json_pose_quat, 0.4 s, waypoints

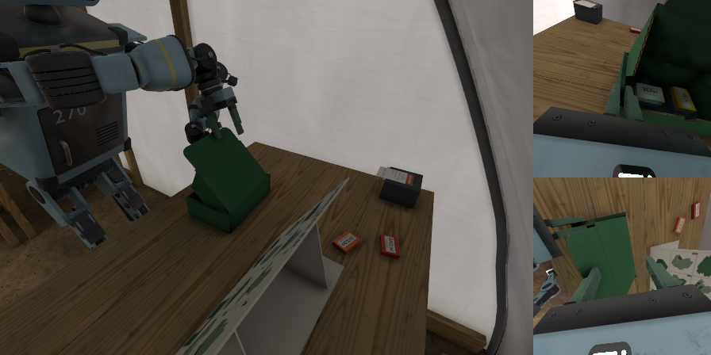R 532 109 243, 37 -5 -93, 92 -12 38, 79. L 507 196 78, 92 -14 -37, -15 -99 0, 9. Base. Camera 886 -494 544, -29 78 -56, 93 36 1
{"right": {"position": [0.532, 0.109, 0.243], "rotation": [0.143, 0.737, 0.648, 0.127], "gripper": 0.079}, "left": {"position": [0.507, 0.196, 0.078], "rotation": [0.042, 0.826, -0.062, 0.558], "gripper": 0.009}, "base": [0.000, 0.000, 0.000]}

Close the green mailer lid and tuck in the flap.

{"right": {"position": [0.492, 0.114, 0.189], "rotation": [0.156, 0.735, 0.646, 0.133], "gripper": 0.080}, "left": {"position": [0.506, 0.196, 0.077], "rotation": [0.041, 0.828, -0.063, 0.556], "gripper": 0.000}}
